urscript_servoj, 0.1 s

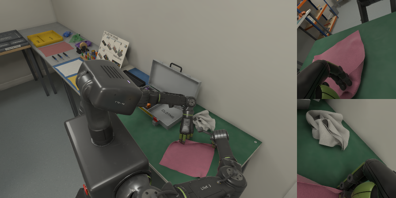R joints 70 8 -93 55 -120 40 -149, 620 24 24, -3 4 -100, 88 47 -1, 0, tips 17 44 124, 27 51 126, 6 45 125, -10 43 56, -22 42 51. L joints 69 24 -85 47 112 -88 -115, 505 166 24, 1 -1 -100, 69 73 0, 31, tips 15 -24 124, 24 -70 125, 6 -69 125, -10 -40 66, -21 -39 59. Torso joints 454. Base. Camera -51 -407 937, 39 68 -62, 86 -52 -2
servoj([1.2244, 0.1471, -1.6148, 0.9654, -2.0940, 0.7008, -2.5945]) # right
rq_move(255) # right
set_thumb([0.017, 0.044, 0.124]) # right
set_index([0.027, 0.051, 0.126]) # right
set_middle([0.006, 0.045, 0.125]) # right
set_ring([-0.010, 0.043, 0.056]) # right
set_little([-0.022, 0.042, 0.051]) # right
servoj([1.1993, 0.4119, -1.4790, 0.8178, 1.9630, -1.5392, -2.0099]) # left
rq_move(174) # left
set_thumb([0.015, -0.024, 0.124]) # left
set_index([0.024, -0.070, 0.125]) # left
set_middle([0.006, -0.069, 0.125]) # left
set_ring([-0.010, -0.040, 0.066]) # left
set_little([-0.021, -0.039, 0.059]) # left
set_torso([0.454])
set_base([0.000, 0.000, 0.0000])

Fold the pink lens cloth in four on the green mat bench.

set_thumb([0.019, 0.074, 0.108]) # right
set_index([0.018, 0.033, 0.118]) # right
set_middle([0.004, 0.033, 0.117]) # right
set_ring([-0.010, 0.042, 0.056]) # right
set_little([-0.021, 0.041, 0.052]) # right
servoj([1.2006, 0.4070, -1.4784, 0.8133, 1.9626, -1.5403, -2.0092]) # left
set_base([0.000, 0.000, -0.0002])
